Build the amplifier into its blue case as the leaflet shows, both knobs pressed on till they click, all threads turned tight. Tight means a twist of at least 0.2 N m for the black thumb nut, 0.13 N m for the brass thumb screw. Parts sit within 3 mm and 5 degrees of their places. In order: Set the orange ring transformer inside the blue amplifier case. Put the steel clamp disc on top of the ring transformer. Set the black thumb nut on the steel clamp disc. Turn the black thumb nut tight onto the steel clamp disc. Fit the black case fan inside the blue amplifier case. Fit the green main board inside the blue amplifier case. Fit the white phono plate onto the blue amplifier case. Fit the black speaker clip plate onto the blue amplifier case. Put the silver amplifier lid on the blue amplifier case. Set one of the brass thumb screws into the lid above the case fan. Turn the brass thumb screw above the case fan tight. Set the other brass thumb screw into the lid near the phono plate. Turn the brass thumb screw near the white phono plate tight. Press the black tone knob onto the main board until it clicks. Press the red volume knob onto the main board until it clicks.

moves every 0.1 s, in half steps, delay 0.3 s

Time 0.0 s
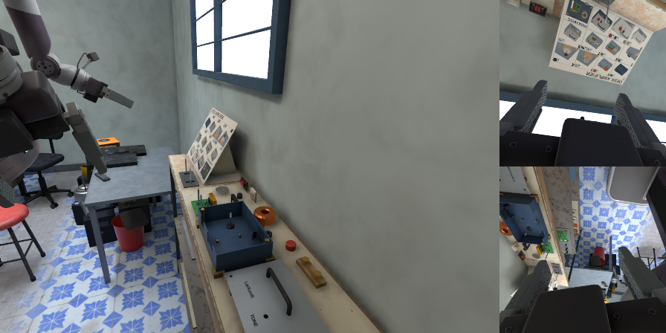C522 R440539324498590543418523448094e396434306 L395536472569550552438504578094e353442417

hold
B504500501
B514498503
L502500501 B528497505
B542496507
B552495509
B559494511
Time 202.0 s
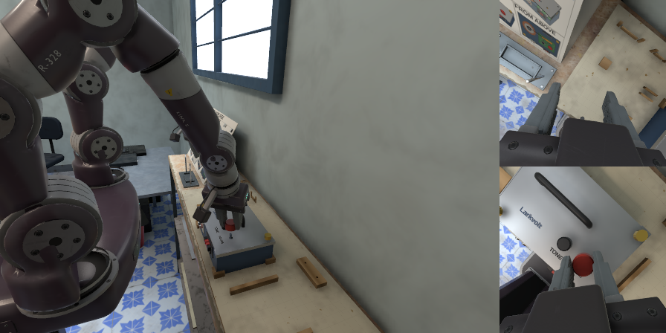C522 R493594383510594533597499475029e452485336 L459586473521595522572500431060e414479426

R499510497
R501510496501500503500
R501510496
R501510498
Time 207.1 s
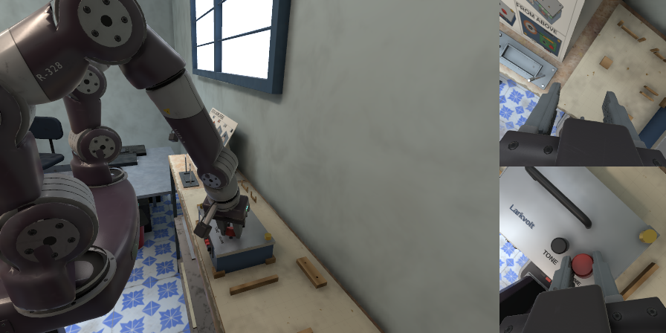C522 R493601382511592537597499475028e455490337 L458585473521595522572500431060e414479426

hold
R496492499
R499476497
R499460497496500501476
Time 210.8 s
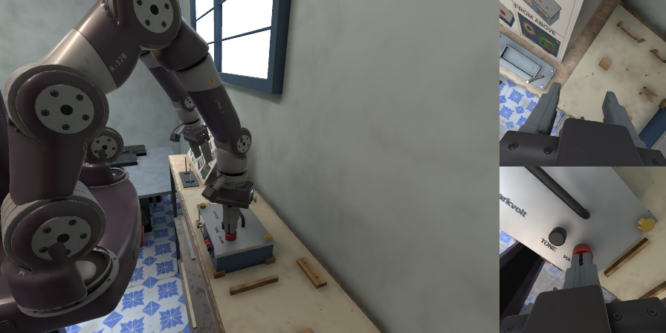C522 R493596380501600500596500473003e461484348 L459586474521595522572500431060e414479426

R505452442520552486525
R506456441517556489500
R506462439516560491500
R506478445515554493500
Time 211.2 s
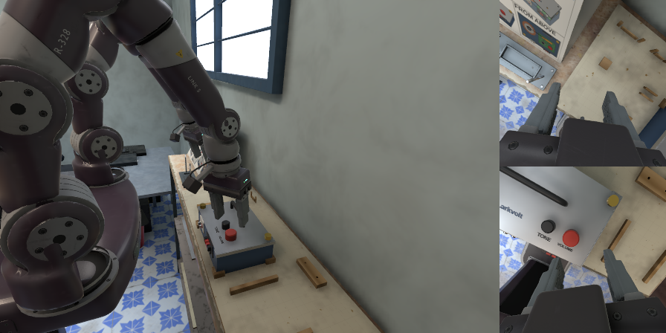C522 R494583373513598511586494449056e448477334 L459586473521595522572500431060e414479426

R504494457513542492500
R502502475508524494500
R501502490
hold
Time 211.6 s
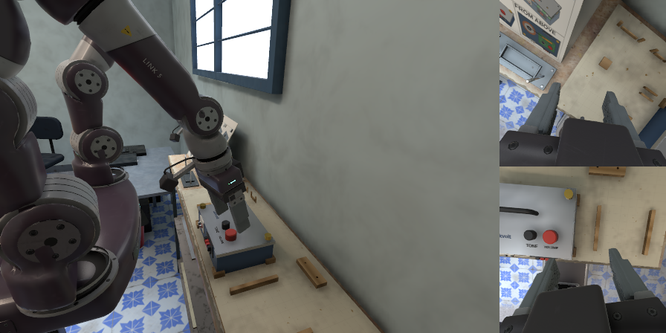C522 R495576361526595516558498419070e436475324 L459586473521595522572500431060e414479426

hold
hold
hold
hold
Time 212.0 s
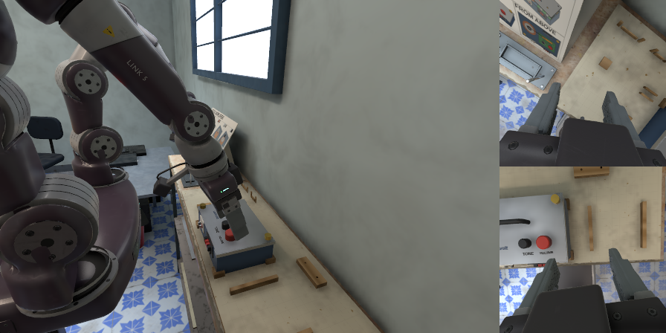C522 R496576358530594517549500413070e433475322 L459586473521595522572500431060e414479426

hold
hold
hold
hold
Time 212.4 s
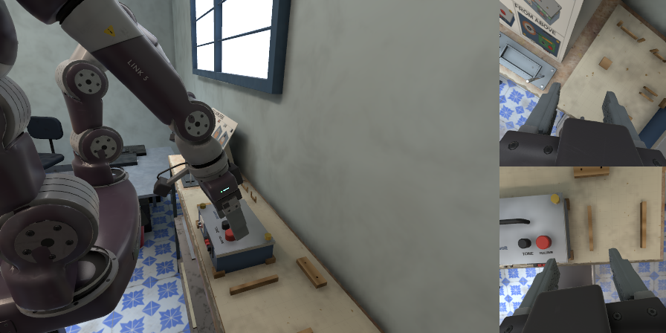C522 R496576358530594517549500413070e433475322 L459586473521595522572500431060e414479426

hold
hold
hold
hold
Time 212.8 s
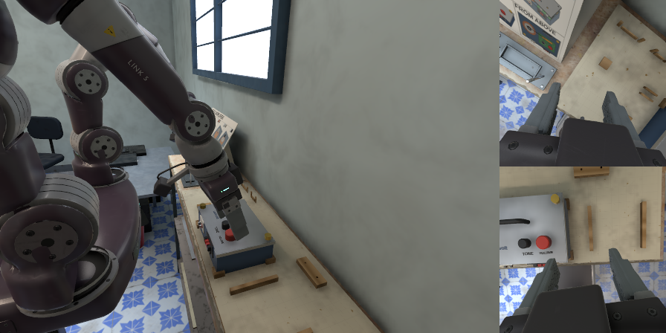C522 R496576358530594517549500413070e433475322 L459586473521595522572500431060e414479426

done
